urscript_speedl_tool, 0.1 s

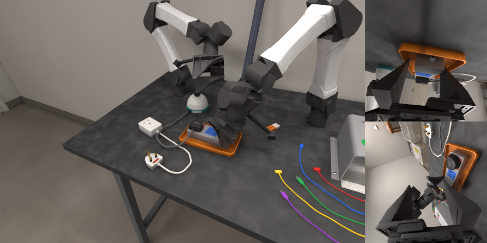R 28 315 662, -13 45 -88, 14 89 43, 75. L 127 472 549, -46 83 31, -52 3 -86, 75. Camera 1297, -4 58 81, 100 6 0

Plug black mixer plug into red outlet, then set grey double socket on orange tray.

speedl(in_tool([0.000, 0.000, 0.000, 0.00, 0.00, 0.00]), a=5) # right
rq_move(0) # right
speedl(in_tool([-0.047, 0.009, -0.170, -0.06, -0.05, 0.04]), a=5) # left
rq_move(1) # left
